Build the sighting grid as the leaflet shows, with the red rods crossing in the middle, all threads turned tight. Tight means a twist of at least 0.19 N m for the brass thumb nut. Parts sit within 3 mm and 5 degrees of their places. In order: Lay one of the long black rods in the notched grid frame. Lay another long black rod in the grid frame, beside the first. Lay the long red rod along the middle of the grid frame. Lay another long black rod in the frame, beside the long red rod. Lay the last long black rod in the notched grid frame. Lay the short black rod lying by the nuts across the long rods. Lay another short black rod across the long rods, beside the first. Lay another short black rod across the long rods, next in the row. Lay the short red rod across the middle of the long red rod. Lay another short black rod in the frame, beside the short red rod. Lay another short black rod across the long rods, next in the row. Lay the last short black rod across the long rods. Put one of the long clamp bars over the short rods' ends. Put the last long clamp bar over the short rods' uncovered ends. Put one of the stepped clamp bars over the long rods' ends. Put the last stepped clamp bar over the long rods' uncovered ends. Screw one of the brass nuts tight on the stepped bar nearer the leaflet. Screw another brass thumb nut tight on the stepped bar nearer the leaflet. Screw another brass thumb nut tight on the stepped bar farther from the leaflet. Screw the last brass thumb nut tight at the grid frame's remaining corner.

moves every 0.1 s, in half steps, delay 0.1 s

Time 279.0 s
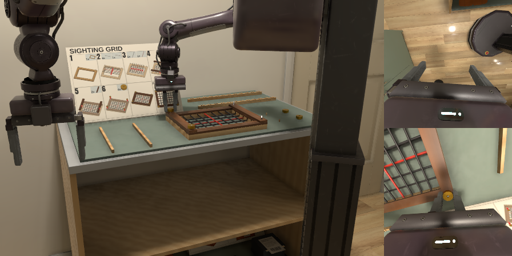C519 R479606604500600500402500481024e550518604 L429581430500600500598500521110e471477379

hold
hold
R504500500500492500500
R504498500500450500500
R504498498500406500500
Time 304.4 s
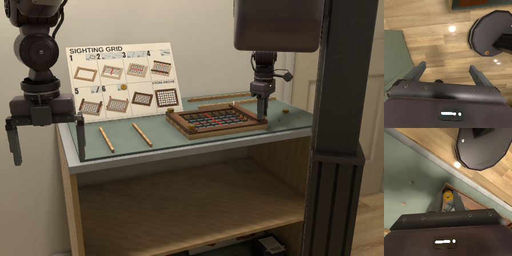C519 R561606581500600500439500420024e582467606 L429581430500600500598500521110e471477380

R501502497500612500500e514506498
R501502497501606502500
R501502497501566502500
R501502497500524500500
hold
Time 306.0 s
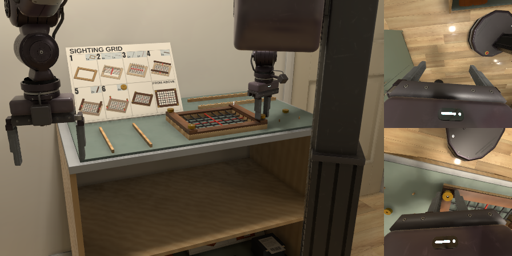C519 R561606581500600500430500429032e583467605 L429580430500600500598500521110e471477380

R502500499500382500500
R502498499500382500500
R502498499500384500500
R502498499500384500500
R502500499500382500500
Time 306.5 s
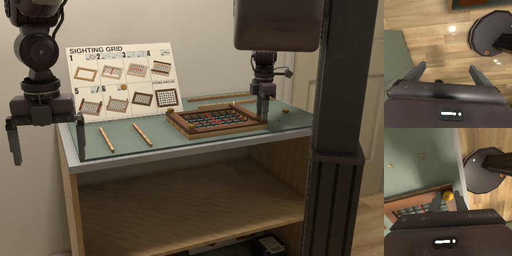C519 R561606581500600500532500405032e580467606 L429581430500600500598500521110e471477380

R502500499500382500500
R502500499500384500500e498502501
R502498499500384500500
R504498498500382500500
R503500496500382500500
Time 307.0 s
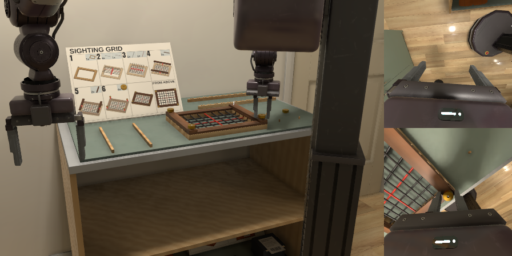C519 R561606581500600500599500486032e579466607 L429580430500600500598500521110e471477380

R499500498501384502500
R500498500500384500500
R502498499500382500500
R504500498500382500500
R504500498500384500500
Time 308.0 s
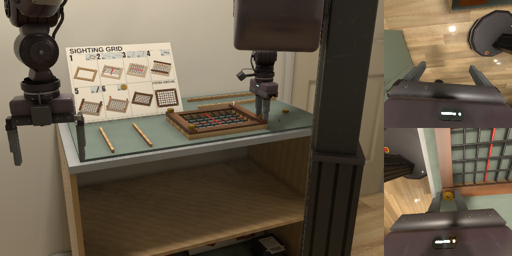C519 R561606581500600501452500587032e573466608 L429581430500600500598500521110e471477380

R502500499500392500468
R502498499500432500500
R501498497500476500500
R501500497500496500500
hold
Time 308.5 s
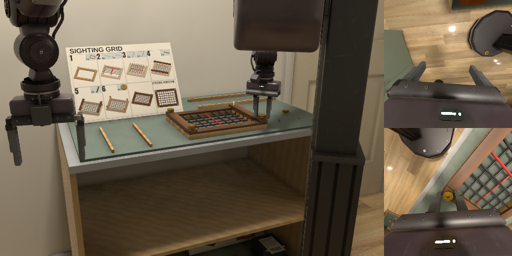C519 R561606581500600501409500542026e572465608 L429581430500600500598500521110e471477380

hold
R502500499500508500500
R502500499500550500500
R502500499500594500500
R502500499501612502500
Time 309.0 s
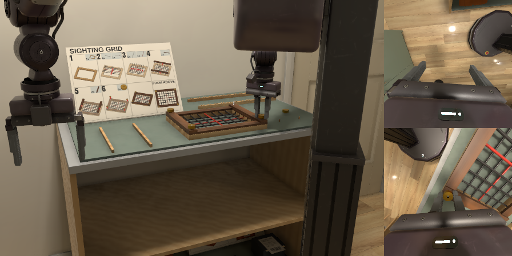C519 R561606581500600501423500563024e573466608 L429581430500600500598500521110e471477380

R502500499501616502500
R504500498500618500500
R504500498500618500500
R504500498501618502500
R504500498501616502500
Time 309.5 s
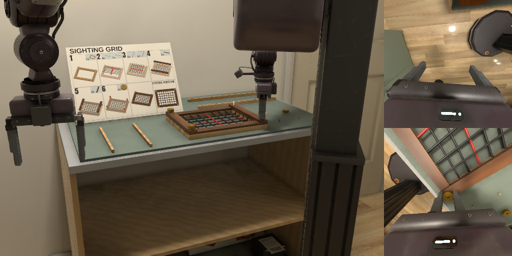C519 R561606581500600500522500598024e575466608 L429581430500600500598500521110e471477380

R503500496500616500500
R503500496500618500500
R503500496500618500500
R503500496500618500500
R503500496500618500500e514504498
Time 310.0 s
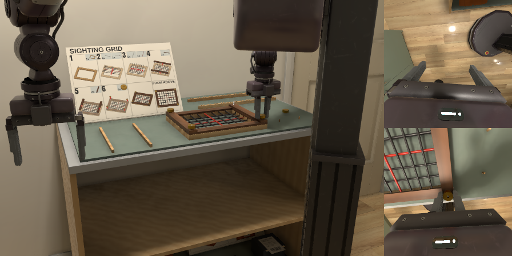C519 R561606581500600501597500524024e577466607 L429580430500600500598500521110e471477380

R503500496500616500500
R501500497500616500500
R501500497500618500500
R501500497501618502500
R501500497501616502500
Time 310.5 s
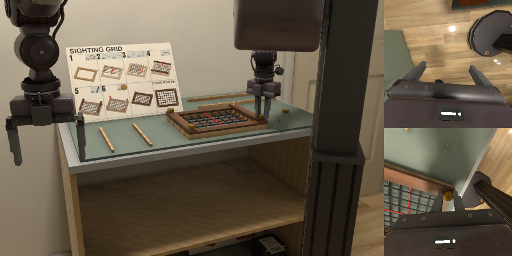C519 R561606581500600500565500424024e580466606 L429580430500600500598500521110e471477380

R501500497500616500500
R501500497500618500500
R501500497501618502500
R501500497501618502500
R501500497500618500500
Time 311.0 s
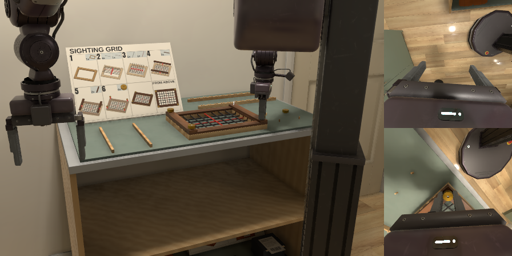C519 R561606581500600500461500408024e581467606 L429581430500600500598500521110e471477380

R501500497500616500500e514506496
R502500499501616502500
R502500499501610502500
R502500499500568500500
R502500499500524500500
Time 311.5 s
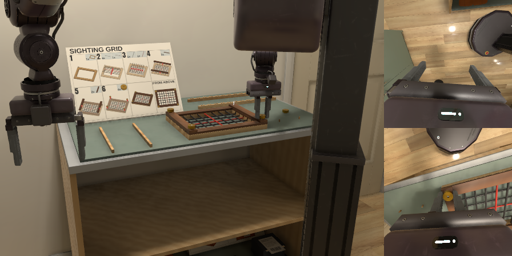C519 R561606581500600500401500486024e584467605 L429581430500600500598500521110e471477380

hold
hold
R502500499500500500510
R502500499500500500508
hold
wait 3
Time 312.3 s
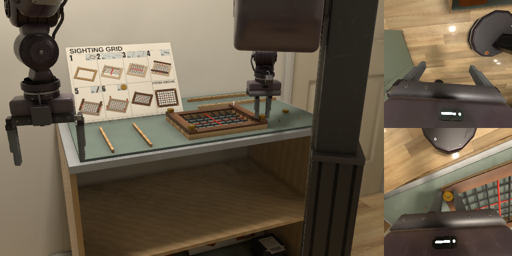C519 R561606581500600500400500491033e584467605 L429581430500600500598500521110e471477380

R502498499500492500500
R502498499500452500500
R502500499500406500500
R502500499500386500500
R502500499500384500500
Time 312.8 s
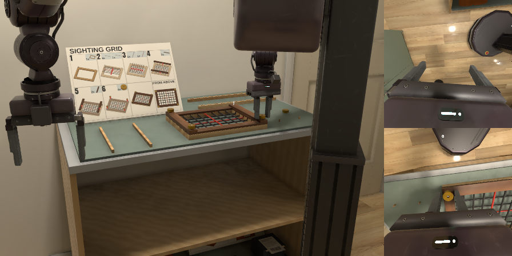C519 R561606581500600500410500456032e583467605 L429581430500600500598500521110e471477380

R502498499500384500500
R502498499500382500500
R501500497500382500500
R501500497500382500500
R502498499500382500500e498500501
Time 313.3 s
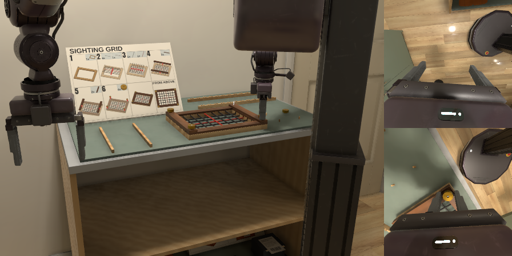C519 R561606581500600500499500400032e581467606 L429581430500600500598500521110e471477380

R502498499500384500500
R502500499500384500500
R502500499500382500500
R502500499500382500500
R502500499500382500500
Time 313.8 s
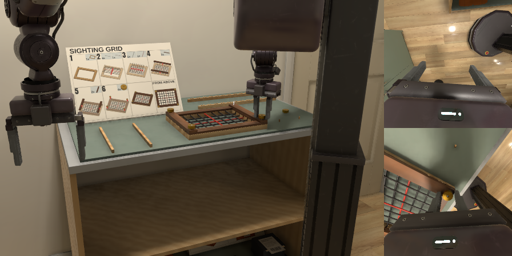C519 R561606581500600500589500454032e579467607 L429581430500600500598500521110e471477380

R502498499500384500500
R502498499501384502500
R502500499501382502500
R502500499500382500500
R502498499500384500500
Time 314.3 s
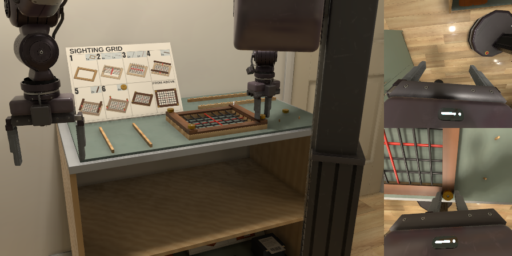C519 R561606581500600500580500560032e577466607 L429581430500600500598500521110e471477380

R502498499500384500500
R501500497500384500500
R502500499500382500500e498500501
R502498499500382500500
R502498499500384500500
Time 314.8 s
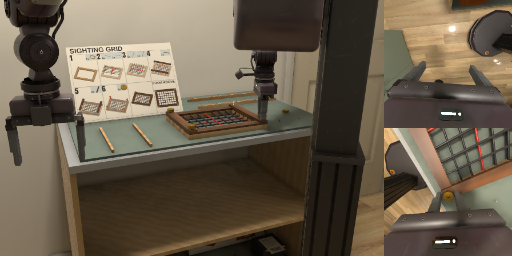C519 R561606581500600500483500599032e575466608 L429581430500600500598500521110e471477380

R504500498500384500500
R502500499500390500468
R502498499500432500500
R502498499500476500500
hold
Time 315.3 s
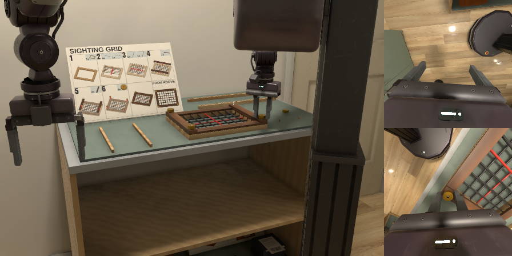C519 R561606581500600500410500543032e572466608 L429581430500600500598500521110e471477380

hold
hold
R502500499500508500500
R502500499500550500500
R502500499500594500500
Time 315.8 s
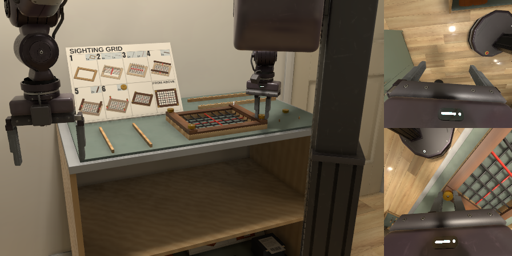C519 R561606581500600500410500544024e572465608 L429581430500600500598500521110e471477380

R502500499500614500500
R502500499500616500500
R502500499500616500500
R502500499500618500500
R502500499500618500500
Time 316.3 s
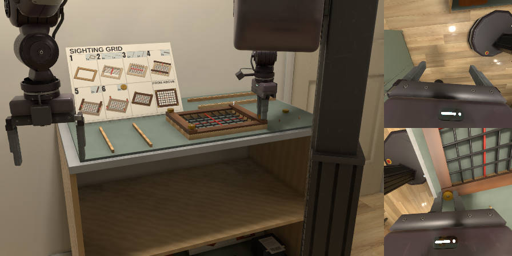C519 R561606581500600500488500599024e574466608 L429581430500600500598500521110e471477380

R501500497500616500500
R501500497500618500500
R501500497500618500500
R501500497500616500500e514504498
R501500497500618500500
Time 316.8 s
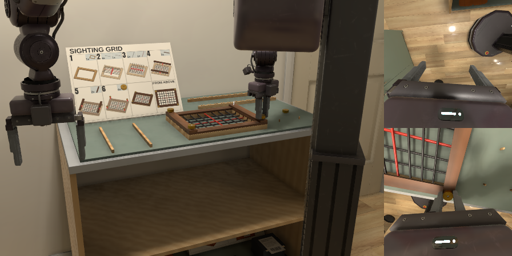C519 R561606581500600500584500555024e576466607 L429580430500600500598500521110e471477380

R501500497500618500500
R501500497500618500500
R501500497500616500500
R501500497500616500500
R501500497500618500500
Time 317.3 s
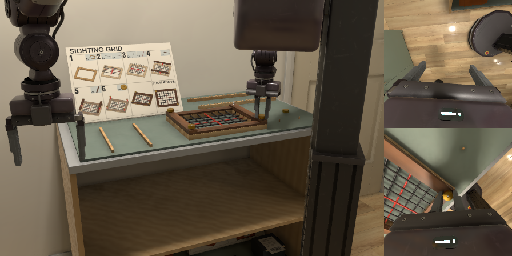C519 R561606581500600500586500450024e579466607 L429581430500600500598500521110e471476380

R501500497500618500500
R501500497500618500500
R501500497500618500500
R501500497500616500500e514506496
R501500497500616500500
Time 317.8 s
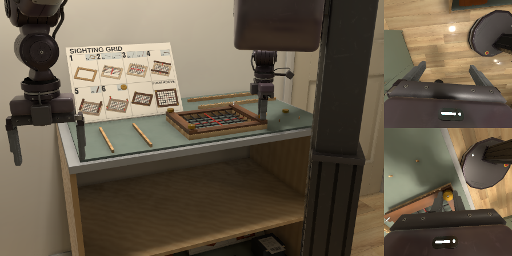C519 R561606581500600500493500400024e581467606 L429580430500600500598500521110e471476380

R501500497500618500500
R501500497500618500500
R501500497500618500500
R502500499500610500500
R502500499500568500500
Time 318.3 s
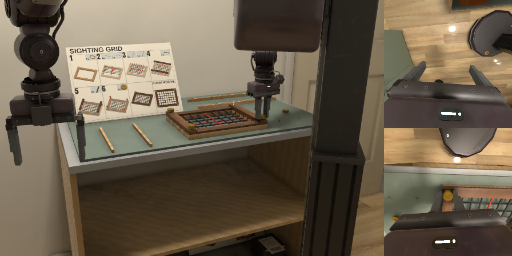C519 R561606581500600500408500461024e584467605 L429580430500600500598500521110e471477380

R502500499500524500500
hold
hold
R502500499500500500510
R502500499500500500508
hold
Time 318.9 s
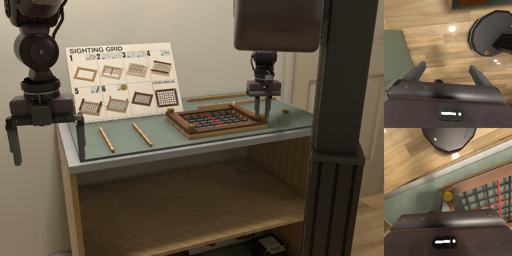C519 R561606581500600500400500491024e584467605 L429581430500600500598500521110e471477380

hold
hold
hold
R502500499500492500500
R501500497500450500500
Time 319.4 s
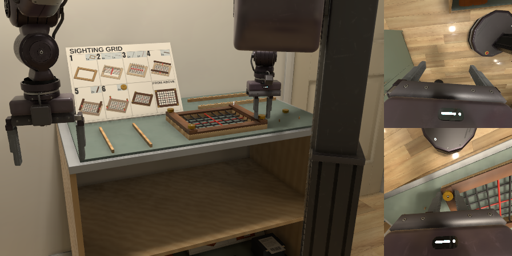C519 R561606581500600500400500490032e584468605 L429581430500600500598500521110e471477380

R501498497500406500500
R502498499500388500500
R502500499500384500500
R502500499500382500500
R504500498500382500500
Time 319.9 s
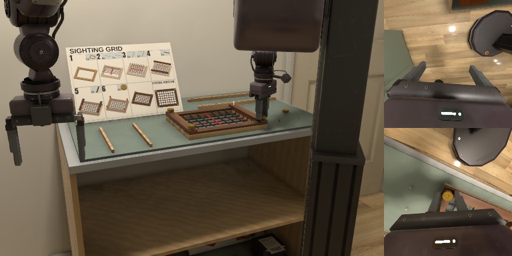C519 R561606581500600500446500416032e582467606 L429581430500600500598500521110e471477380

R502498499500382500500e498500501
R502498499500384500500
R502500499500384500500
R502500499500382500500
R502500499500382500500
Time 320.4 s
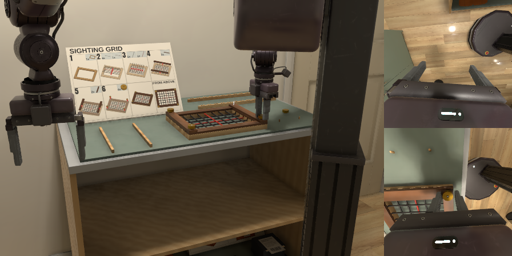C519 R561606581500600500551500414032e580467606 L429581430500600500598500521110e471477380

R502498499500382500500
R502498499500384500500
R501498497500384500500
R501500497500382500500
R502500499500382500500
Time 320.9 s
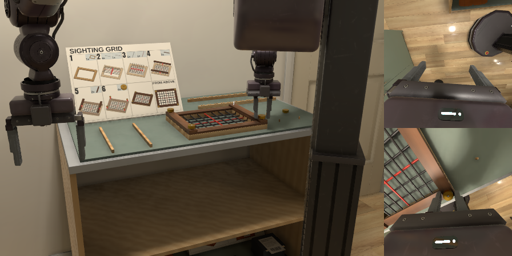C519 R561606581501600500600499508032e578467607 L429581430500600500598500521110e471477380

R502500499500382500500
R502498499500384500500
R502498499500384500500
R502500499500382500500e498500501
R502500499500382500500
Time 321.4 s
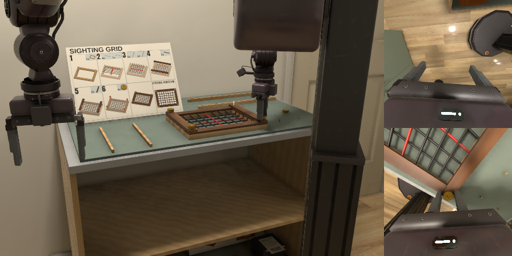C519 R561606581500600501537499593032e575466608 L429581430500600500598500521110e471477380

R502500499498384501500
R502498499500384500500
R502498499500382500500
R502498499500382500500
R502500499500392500468
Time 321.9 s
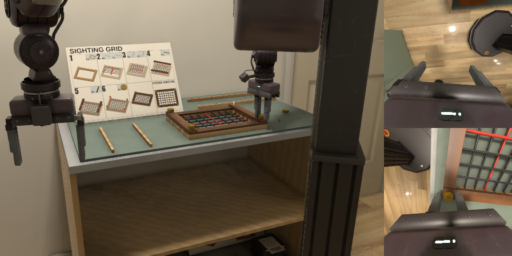C519 R561606581500600500434500575032e574466608 L429581430500600500598500521110e471477380

R502500499500432500500
R502500499500476500500
R502498499500496500500
hold
hold
R502498499500508500500
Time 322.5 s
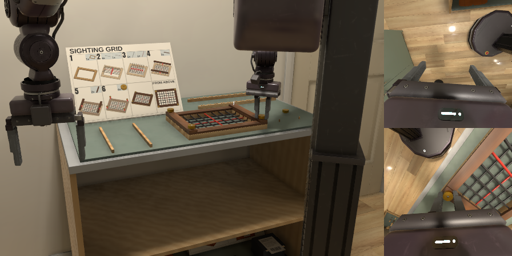C519 R561606581500600500409500541024e572466608 L429581430500600500598500521110e471477380

R502500499500550500500
R502500499500594500500
R502500499500614500500
R502500499500616500500
R504500498500616500500
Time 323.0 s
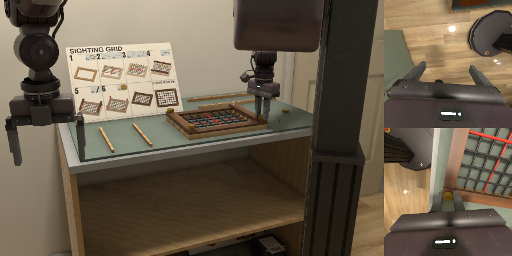C519 R561606581500600500447500585024e573466608 L429581430500600500598500521110e471477380

R504500498501618502500
R504500498501618502500
R504500498500618500500e516502497
R503500496500618500500
R503500496500616500500
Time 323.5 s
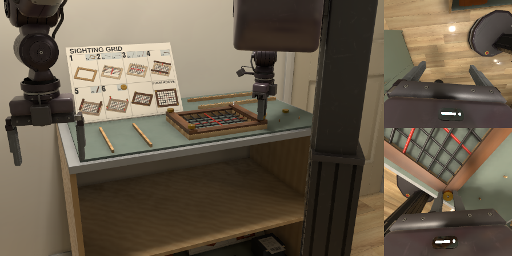C519 R561606581500600500552500585024e576466607 L429581430500600500598500521110e471477380

R503500496500616500500
R503500496500616500500
R503500496500618500500
R501500497500618500500
R501500497501618502500
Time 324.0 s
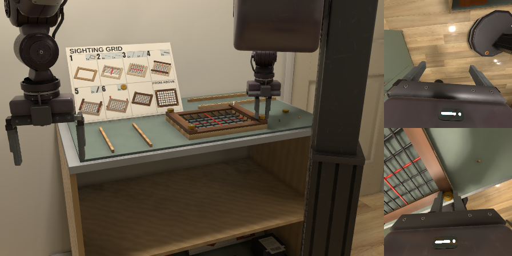C519 R561606581500600500600500492024e578467607 L429581430500600500598500521110e471477380

R501500497501618502500
R501500497500618500500
R501500497500616500500
R501500497501616502500
R501500497501618502500
